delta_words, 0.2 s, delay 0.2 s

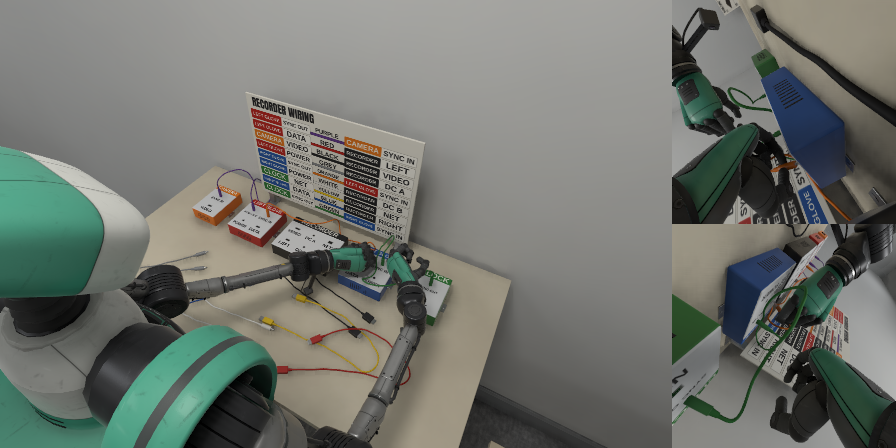R 201 773 669, 61 7 79, -79 0 61, 11, tips 17 28 106, 18 65 108, 7 43 74, -10 40 66, -21 39 60. L 79 841 749, 48 21 85, -87 -1 49, 0, tips 16 -35 106, 19 -54 108, 6 -45 63, -10 -43 56, -22 -42 51. Base. Camera 917, -1 70 71, 100 1 0

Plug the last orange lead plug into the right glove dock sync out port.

R right 0 tipaway 0t500501501i500500500m500500500r500500500l500500500 L left 1 up 15 tipaway 0t505492497i502508495m500500500r500499500l500500500
